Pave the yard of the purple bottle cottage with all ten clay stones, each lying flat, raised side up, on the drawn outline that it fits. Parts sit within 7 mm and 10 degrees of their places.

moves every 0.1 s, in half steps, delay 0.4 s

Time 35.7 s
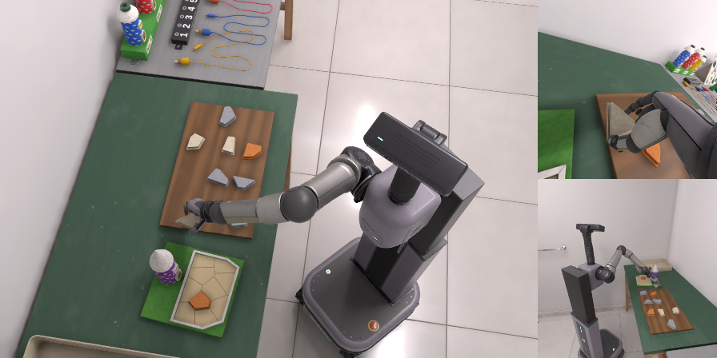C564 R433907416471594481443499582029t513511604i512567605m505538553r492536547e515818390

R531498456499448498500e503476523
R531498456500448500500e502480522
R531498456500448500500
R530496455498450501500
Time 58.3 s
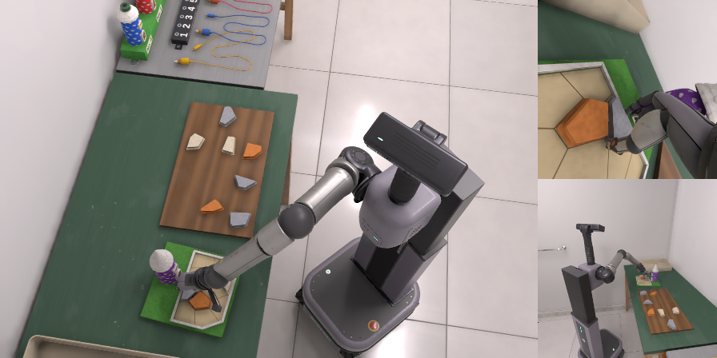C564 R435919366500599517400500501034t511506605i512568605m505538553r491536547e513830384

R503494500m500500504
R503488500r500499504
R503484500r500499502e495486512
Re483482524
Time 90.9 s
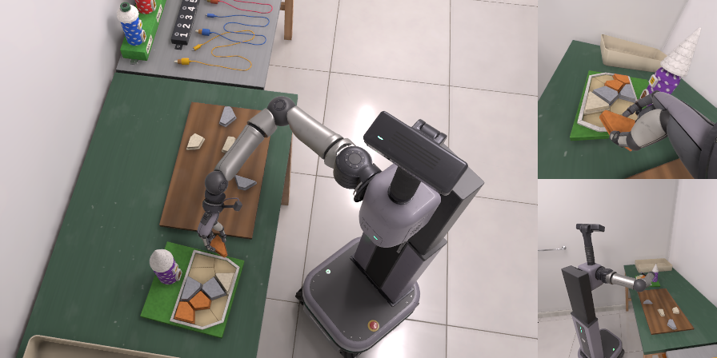C564 R455907396536586464429500429019t513518604i513559605m505538553r492536547e504856483

R508516460500450500500e461518431
R509520467500456500500
R505524475500466500500
R504522486500478500500
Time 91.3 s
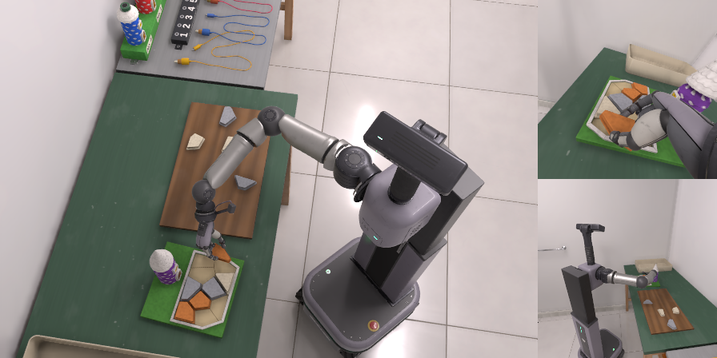C564 R456907390544586476453499412019t513518604i513559605m505538553r492536547e496856474

R504518492t501509499
R503512497
hold
hold
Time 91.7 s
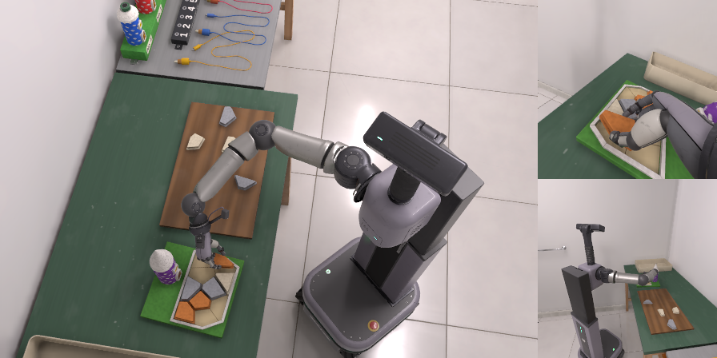C564 R457911384549586488477499403019t513518604i513559605m505538553r492536547e491859463

hold
R502498499
hold
hold
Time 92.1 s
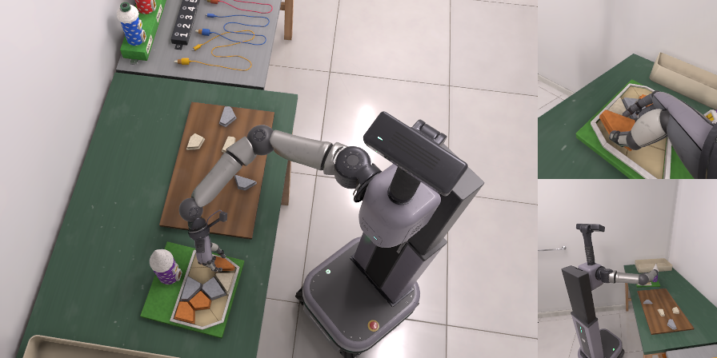C564 R457913384550586490482499402018t513518605i513560605m505538553r492536547e490860461

R503498500493500501500
R504498502486498501500
R504500505480498504500
R504502507477498503500
R504506507477498503500
R504506507477496503500
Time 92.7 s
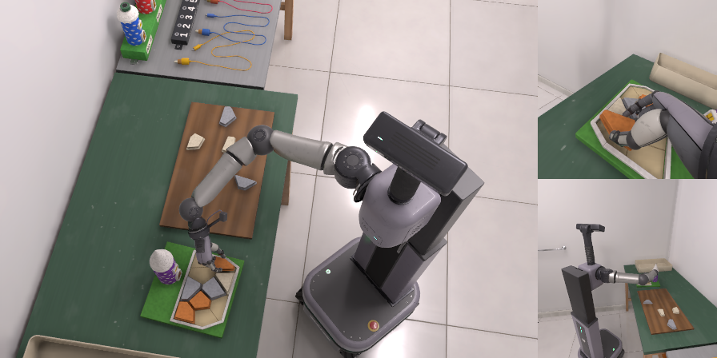C564 R457913384550586489482498402018t513518605i513560605m505538553r492536547e490860461

R501508504
R501510502
R502512499
R503514497498500501500
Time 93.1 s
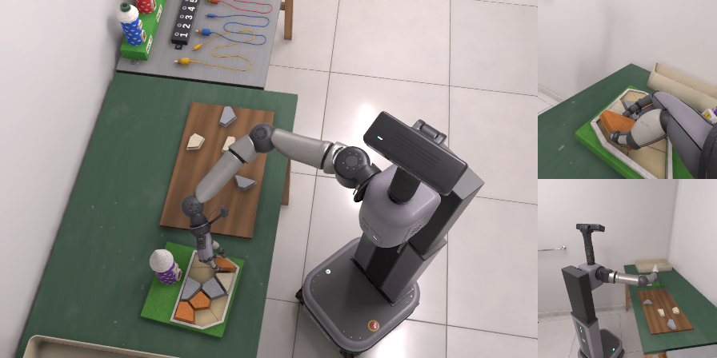C564 R458914384548585479483485403018t513518605i513560605m505538553r492536547e491862464

R504512499
R506508501
R506504501
R504502499t501506498i501494499
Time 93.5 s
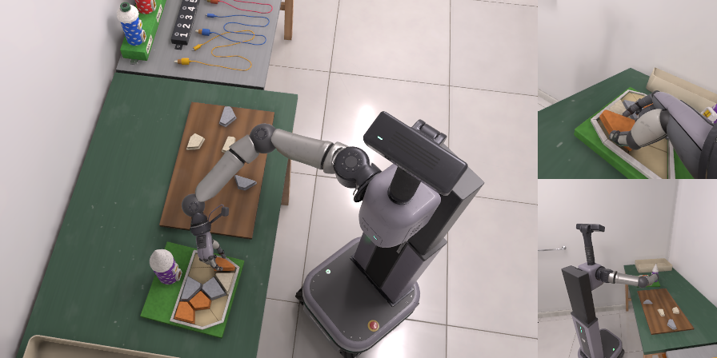C564 R457916385548584475484480403018t513518605i513560605m505538553r492536547e491863464

Rt500502500i500498500
Rt500499500i500501500
Rt500498500i500502500
Rt500497500i500503500
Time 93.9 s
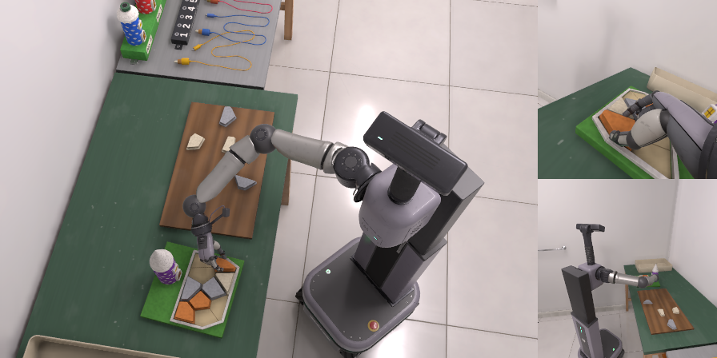C564 R458917385548584474484479403018t513518605i513560605m505538553r492536547e492864464

Rt500497500i500503500
Ri500502500m500499502r500499502
Rt500499500m500499505r500499504
Rm500498506r500498505
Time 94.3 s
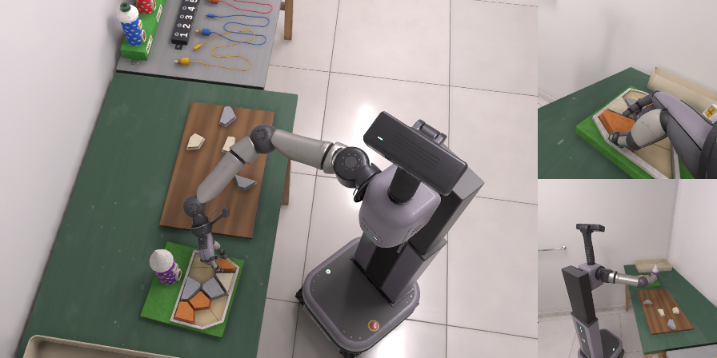C564 R458918385548584474484480403021t513516605i513562605m505538553r492536547e492864464

Rm500499506r500499505
Rt500501500m500500504r500499504
Rm500501503r500500503
hold
Rm500500501
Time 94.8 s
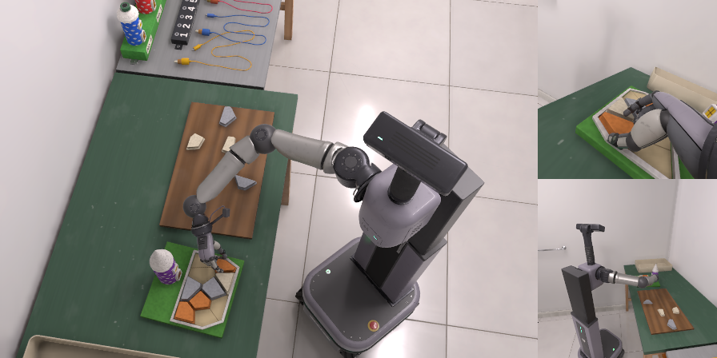C564 R458918385548584475484480403024t513514605i513564605m505537557r492534551e492864464

hold
hold
hold
R506498501
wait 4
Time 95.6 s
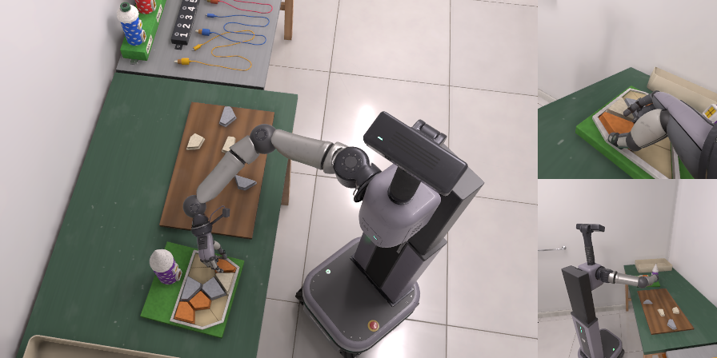C564 R458918385548584474484480403023t513514605i513564605m505537562r492534555e492864464

R502492499
R503484500t499496500i500504500
R502472506500504500500t499490500i500510500
R503464516502508499500
R503458542502516499500
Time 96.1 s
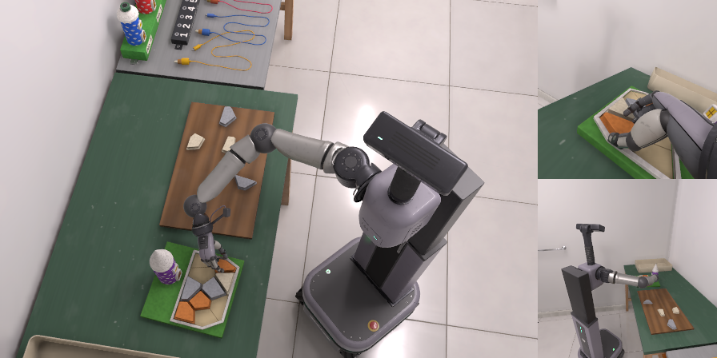C564 R458918385548584475484480403023t513514605i513564605m505537562r492534555e492864465

R503458573504526499500
R502464607504536499500
R504470628506542498500
R503480640505546496500
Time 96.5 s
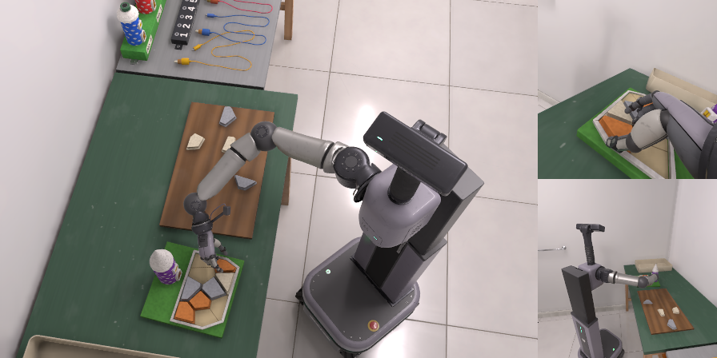C564 R458914386547584474483480404035t512507605i513572605m505537562r492534555e493862466

R506490643505546496500
R504496644505546496500
R504498644503546495500
R503498642503546495500e591474552
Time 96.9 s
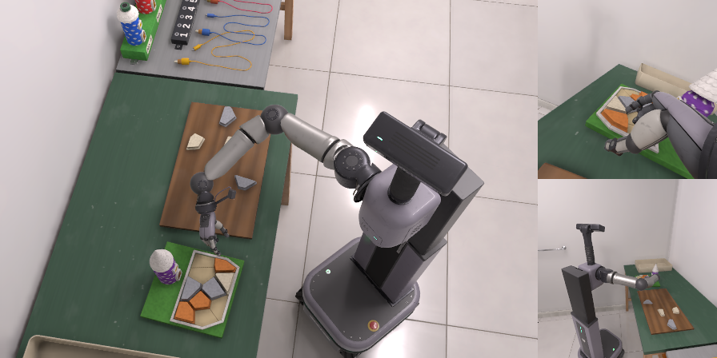C564 R458908400543585468466482408038t512504605i513574605m505537562r492534555e501858480

R503498642503546495500
R503500642505544493500
R501498644505546493500
R503500642503546495500
